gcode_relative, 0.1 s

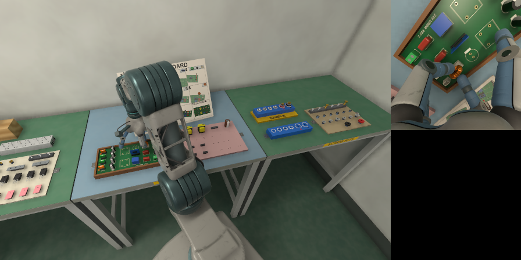R 576 -30 812, 0 0 -100, 92 -38 0, 14, tips 0 -17 158, 97 0 156, 0 17 158, -101 0 155. Base. Head -37 45. Camera 5 115 1436, 56 -42 -71, -60 -80 0

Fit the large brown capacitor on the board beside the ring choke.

G91 G1 X0.0 Y0.0 Z0.0 A0.0 B0.0 C0.0 S15.1
M100 (index) 7.6 0.0 -4.5
M100 (ring) -6.1 0.0 -4.0
